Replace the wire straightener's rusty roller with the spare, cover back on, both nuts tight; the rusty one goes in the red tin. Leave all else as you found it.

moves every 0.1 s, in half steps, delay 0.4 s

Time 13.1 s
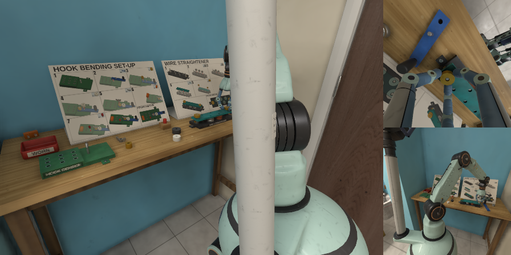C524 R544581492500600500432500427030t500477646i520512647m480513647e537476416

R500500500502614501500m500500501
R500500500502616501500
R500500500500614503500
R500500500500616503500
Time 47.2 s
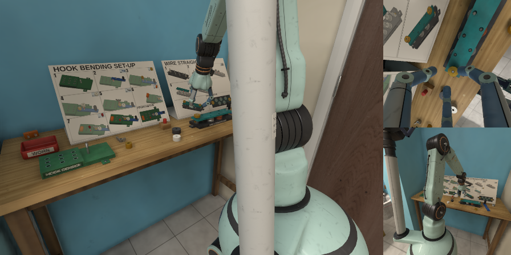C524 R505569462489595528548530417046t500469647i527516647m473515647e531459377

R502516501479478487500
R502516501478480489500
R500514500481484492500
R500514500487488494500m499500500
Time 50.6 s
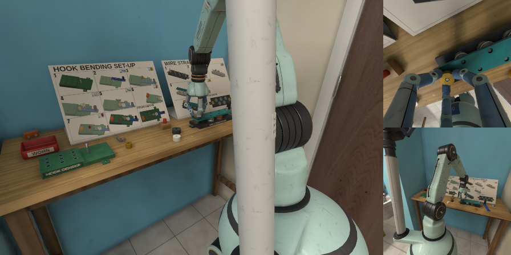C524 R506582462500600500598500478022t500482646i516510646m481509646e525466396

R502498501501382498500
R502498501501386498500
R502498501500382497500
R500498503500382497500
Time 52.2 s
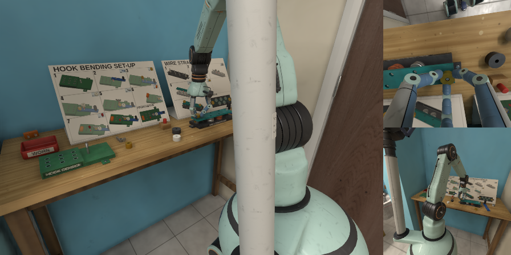C524 R506582462500600500402500479021t500482646i516510646m483509646e525466396

R500498500500384497500
R500498500500392500500
R500498500500432500500
R500498500500478500500
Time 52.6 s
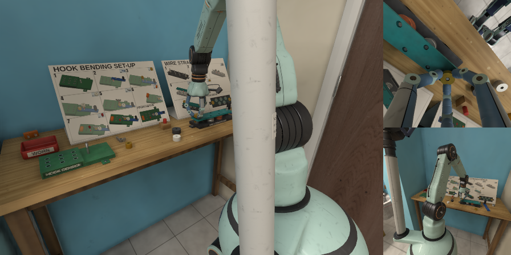C524 R506581462500600500455500411022t500482646i517509646m483509646e525466396

Rt500521489i473483481m528488483
Rt500516492i479486486m522491488
Ri478486486
hold
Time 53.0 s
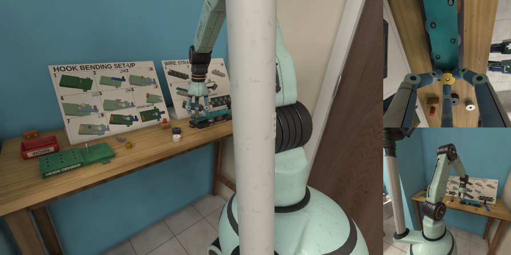C524 R506581462500600500505500400022t500482646i517509646m483510646e525466396

R501498498
R501496498
hold
Rt500519490i475485483m525489485
Rt500521489i472483480m528487482
Rt500524487i470482477m530486480
Rt500512495i483490491m516492492
Rt500499500i500500501m500500501
R500498500500512500500t500498500i502501500m498501500
R500500500500530500500t500496500i503502500m497502500
R500500500500556500500t500495499i504503499m496502499
R500500500502588501500t500495500i504503500m496502500
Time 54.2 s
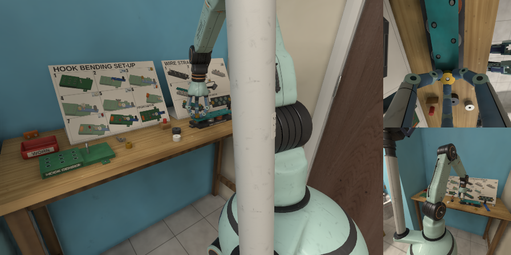C524 R506581462500600500505500400023t500481646i517509646m483510646e525466396

R500500500500608503500i502502500
R500500500499614502500m499501500
R500500500499616502500
R500500500500614503500
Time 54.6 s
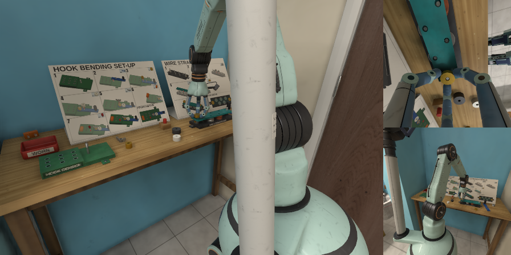C524 R506581462500600500472500404032t500476646i521512646m479512646e525466395

R500500500500616503500
R500500500499618502500
R500500500499614502500
R500500500500616500500
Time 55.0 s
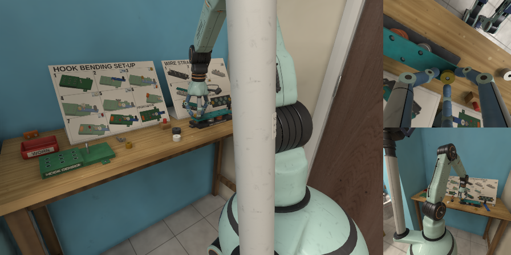C524 R506581462500600500409500458036t500474646i522513647m477513646e525466395

R500500500502614501500
R500500500500616503500
R500500500500616503500
R500500500500616503500
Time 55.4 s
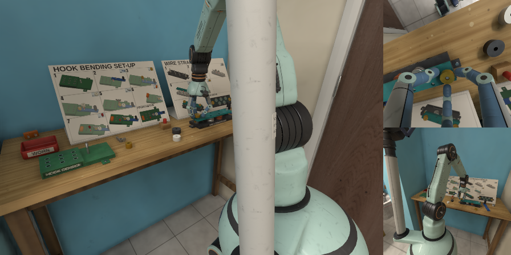C524 R506581462500600500406500533036t500474646i522513647m478513646e525466395

R500500500500614503500
R500500500499614502500
R500500500499614502500
R500500500500616503500
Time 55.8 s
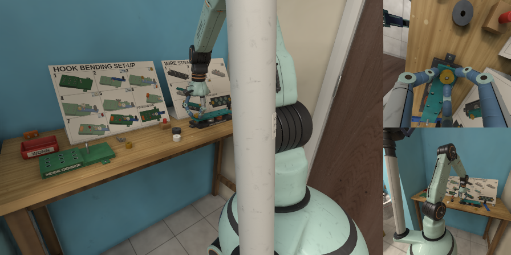C524 R506581462500600500476500597036t500474646i522513647m478513646e525466395

R500500500502616501500
R500500500502614501500
R500500500500614503500
R500500500500614503500
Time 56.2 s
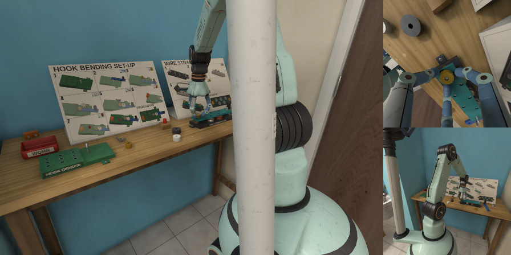C524 R506581462500600500560500580036t500474646i522513647m478513646e525466396

R500500500499616502500
R500500500499616502500
R500500500502616501500
R500500500502614501500
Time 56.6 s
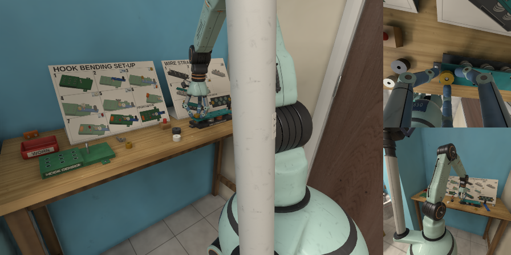C524 R506581462500600500598500518036t500474646i522513647m478513646e525466395

R498500499499588502500
R500500500499542502500
R500500500500512500500
hold
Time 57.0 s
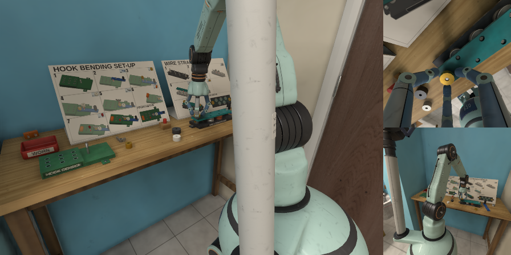C524 R506581462500600500576500435036t500474646i522513647m477513646e525466395

hold
hold
hold
R500502500
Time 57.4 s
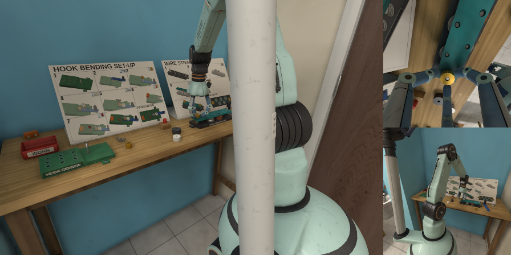C524 R506581462500600500544500410036t500474646i522513647m478513646e525466396

hold
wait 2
Rt500504500i496497500m504498500
R500502500500498500500
Rt500504500i496497500m504498500
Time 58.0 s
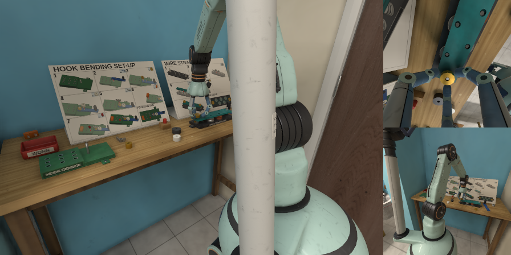C524 R506581462500600500544500410036t500474646i522513647m477513646e525466396

R500500500500496500500t500504500i496498500m504497500
R500500500500490500500t500504500i499500500m504497500
R500500500500480500500t500504500i500500499m499500500
R500500500501444498500t500503499i494496498m505497498
R500500500501404498500t500508496i487492494m513494494
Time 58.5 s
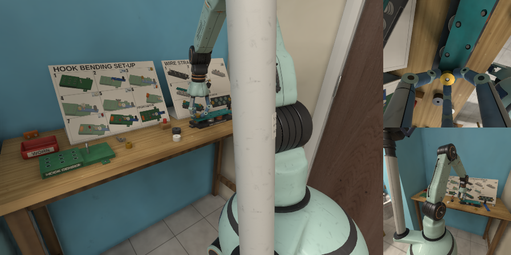C524 R506582462500600500546500411027t500479646i519511647m481511647e525466396

R501500498500386497500t500513493i482489490m520490489
R500500500500382497500t500515492i480489488m522489487
R500500500498382499500i480490489m521490488
R500498500498382499500
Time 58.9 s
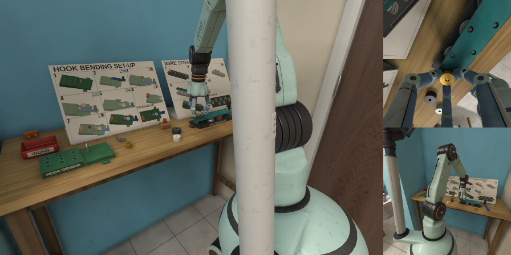C524 R506581462500600500571500429025t500480647i518510646m481510647e525466396

R501498498501380498500i481491489
R501498498501380498500
R502498501500382497500
R502498501500382497500
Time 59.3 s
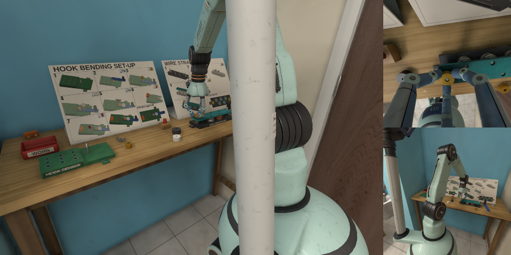C524 R506582462500600500598500521022t500481646i517509646m482509646e525466396

R502498501498382499500
R502498501498382499500
R502498501501382498500
R502498501501382498500i480492490
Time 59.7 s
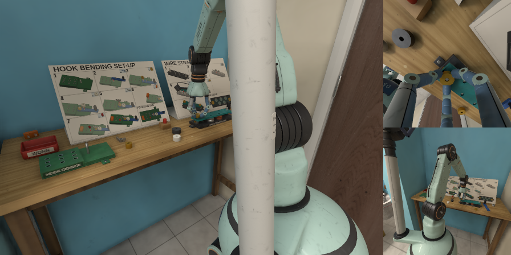C524 R506582462500600500544500590022t500481646i517509646m482509646e525466396

R502498501500382497500
R502498504500384497500
R500498503501382498500
R500498503501382498500
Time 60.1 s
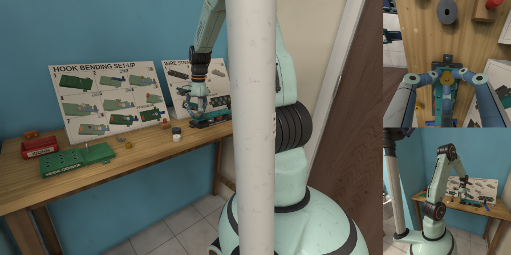C524 R506582462500600500468500595022t500481646i517509646m482509646e525466395

R500498503501380498500
R500498503500382497500
R499498504500382497500
R497498503501384498500
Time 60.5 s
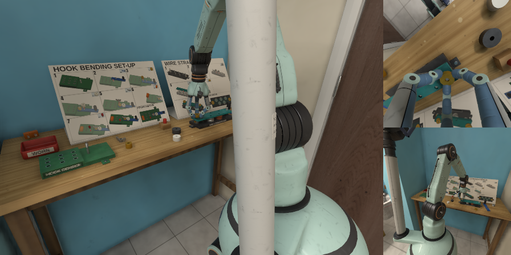C524 R506581461500600500406500535022t500481646i516509646m482509646e525466395

R499498502501380498500
R499498502501384498500
R499498502501382498500
R499498502501390498500
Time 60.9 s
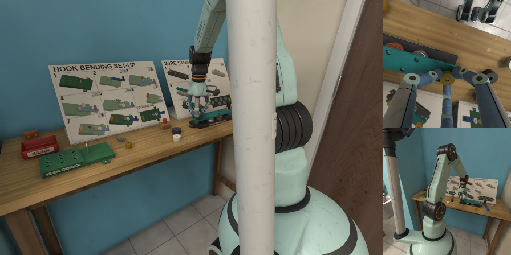C524 R506581462500600500421500439022t500481646i517509646m482509646e525466396

R497500500501430498500
hold
R498498499500496500500
hold
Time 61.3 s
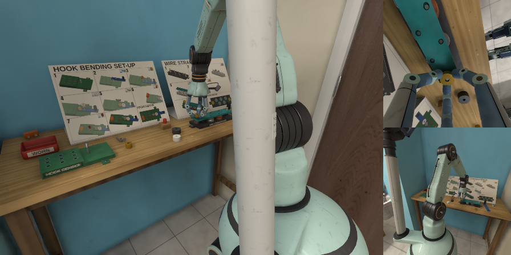C524 R506581462500600500495500400022t500481646i516509646m482510646e525466396

hold
R500500500500502500500t500511495i484494492m516492491
R500500500500506500500t500504499i494498498m506497498
R498498499500522500500t500499500i501500500m499500500
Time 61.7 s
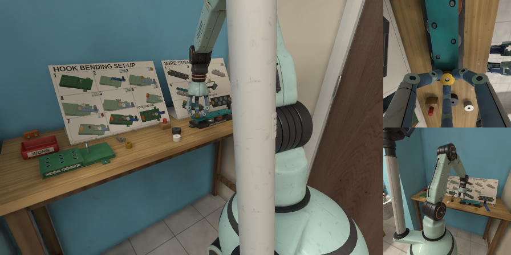C524 R506581462500600500506500400022t500481646i516509646m482510646e525466395

R498500499502542501500t500497500i503502500m498501500
R500500500500574503500t500496500i503503500m496502500
R500500500499602502500t500497500
R499500502499614502500
R500500500500614503500t500499500i502501500
